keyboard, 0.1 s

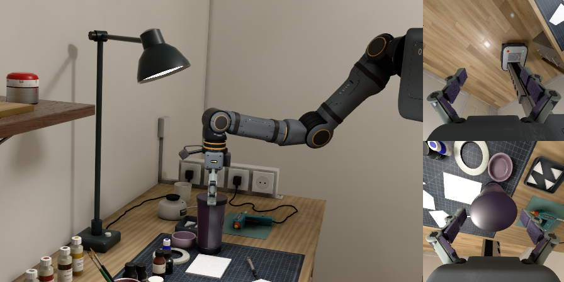R 26 453 1504, 0 100 1, 0 -1 100, 106. L 498 127 945, 0 100 0, -50 0 87, 106. Camera 612, 1 19 98, 100 -6 0

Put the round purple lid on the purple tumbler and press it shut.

R> a1 r6 w1
